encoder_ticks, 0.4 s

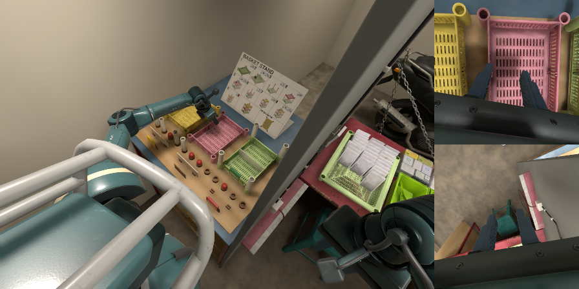R joints 132 41 -93 104 -52 106 -113, 359 -162 471, 0 0 -100, 0 100 0, 32. L joints 47 61 -45 73 -110 65 1, 568 483 128, 43 -3 -90, -6 -100 1, 44. Torso joints 467. Base. Camera 140 -69 897, 37 44 -82, 81 -59 5
3549,2517,991,3229,1451,3252,763,32,2588,2743,1532,2881,796,2783,2062,44,467,0,0,2048

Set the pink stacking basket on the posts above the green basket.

3549,2518,991,3229,1452,3252,763,32,2609,2670,1519,2740,730,2738,2134,44,467,0,0,2048
